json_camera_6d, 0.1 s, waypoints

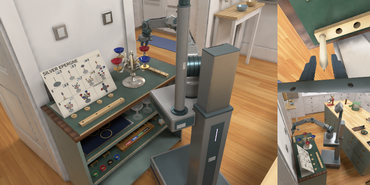R 45 -398 1875, -12 61 78, -87 32 -38, 32. Base. Camera 839, -7 -83 -55
{"arm": {"position": [0.045, -0.398, 1.875], "rotation": [0.483, 0.722, -0.496, -0.868, 0.320, -0.380], "gripper": 0.032}, "base": [0.000, 0.000, 0.000]}

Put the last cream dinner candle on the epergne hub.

{"arm": {"position": [0.046, -0.385, 1.884], "rotation": [0.483, 0.722, -0.495, -0.868, 0.319, -0.381], "gripper": 0.032}, "base": [-0.001, 0.000, 0.000]}
